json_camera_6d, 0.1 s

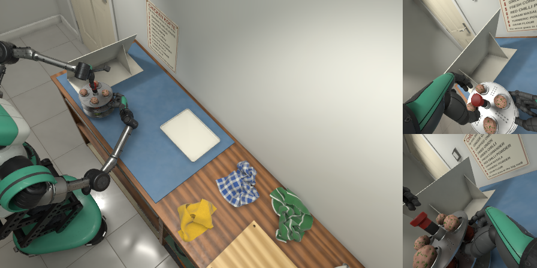R -510 -195 1502, -93 -23 29, 36 -78 52, 30, tips 15 15 125, 15 78 126, 6 44 74, -10 40 66, -21 39 60. L -555 -268 1374, -14 47 87, 33 85 -41, 56, tips 15 -12 124, 24 -82 126, 6 -83 125, -10 -40 66, -21 -39 60. Base. Camera 1354, 13 -51 -85
{"right": {"position": [-0.510, -0.195, 1.502], "rotation": [-0.106, -0.586, -0.803, 0.356, -0.777, 0.520], "gripper": 0.030, "thumb": [0.015, 0.015, 0.125], "index": [0.015, 0.078, 0.126], "middle": [0.006, 0.044, 0.074], "ring": [-0.010, 0.040, 0.066], "little": [-0.021, 0.039, 0.060]}, "left": {"position": [-0.555, -0.268, 1.374], "rotation": [0.935, -0.226, 0.273, 0.326, 0.851, -0.412], "gripper": 0.056, "thumb": [0.015, -0.012, 0.124], "index": [0.024, -0.082, 0.126], "middle": [0.006, -0.083, 0.125], "ring": [-0.010, -0.040, 0.066], "little": [-0.021, -0.039, 0.060]}, "base": [0.000, 0.000, 0.000]}

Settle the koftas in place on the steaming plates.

{"right": {"position": [-0.511, -0.194, 1.503], "rotation": [-0.106, -0.586, -0.803, 0.356, -0.777, 0.519], "gripper": 0.031, "thumb": [0.015, 0.016, 0.125], "index": [0.015, 0.078, 0.126], "middle": [0.006, 0.044, 0.074], "ring": [-0.010, 0.040, 0.066], "little": [-0.021, 0.039, 0.060]}, "left": {"position": [-0.555, -0.268, 1.374], "rotation": [0.935, -0.226, 0.274, 0.326, 0.851, -0.412], "gripper": 0.056, "thumb": [0.015, -0.012, 0.124], "index": [0.024, -0.082, 0.126], "middle": [0.006, -0.083, 0.125], "ring": [-0.010, -0.040, 0.066], "little": [-0.021, -0.039, 0.060]}, "base": [0.000, 0.000, 0.000]}
